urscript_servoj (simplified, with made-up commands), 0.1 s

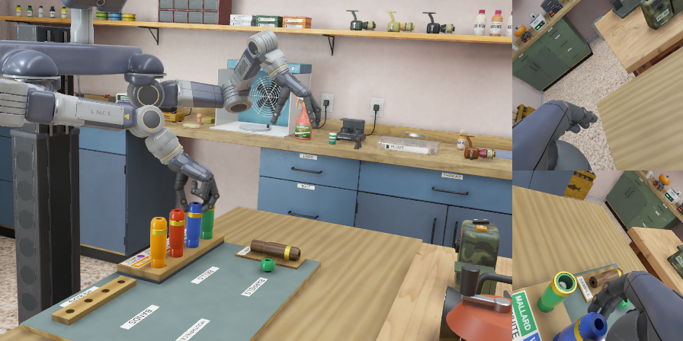R joints 47 95 -97 107 77 -45 27, 484 -86 133, 1 3 -100, 76 65 3, 26, tips 14 25 124, 24 66 125, 6 66 124, -10 43 56, -22 42 51. L joints 48 92 -55 87 63 -98 39, 561 275 313, -1 0 -100, -99 -17 1, 96, tips 15 12 123, 21 -106 124, 4 -106 125, -13 -107 122, -28 -104 102. Torso joints 533. Base. Camera 1200 -1143 511, -46 86 -22, 88 48 6
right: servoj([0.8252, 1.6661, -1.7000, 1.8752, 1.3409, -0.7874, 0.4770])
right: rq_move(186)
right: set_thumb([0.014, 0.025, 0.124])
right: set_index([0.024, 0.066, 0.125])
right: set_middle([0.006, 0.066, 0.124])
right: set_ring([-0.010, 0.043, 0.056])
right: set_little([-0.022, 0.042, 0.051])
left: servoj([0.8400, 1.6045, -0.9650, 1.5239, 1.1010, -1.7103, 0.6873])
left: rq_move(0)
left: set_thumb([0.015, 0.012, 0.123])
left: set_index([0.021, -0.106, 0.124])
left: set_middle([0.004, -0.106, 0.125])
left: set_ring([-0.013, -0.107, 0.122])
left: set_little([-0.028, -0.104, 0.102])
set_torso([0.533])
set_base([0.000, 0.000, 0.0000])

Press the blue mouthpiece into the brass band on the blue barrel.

right: servoj([0.8256, 1.6599, -1.7076, 1.8754, 1.3316, -0.7824, 0.4788])
right: rq_move(226)
right: set_thumb([0.018, 0.058, 0.112])
right: set_index([0.021, 0.050, 0.120])
right: set_middle([0.005, 0.053, 0.120])
right: set_ring([-0.010, 0.042, 0.056])
right: set_little([-0.021, 0.042, 0.051])
left: servoj([0.8413, 1.6046, -0.9645, 1.5253, 1.1014, -1.7107, 0.6877])
set_base([0.000, 0.000, -0.0001])
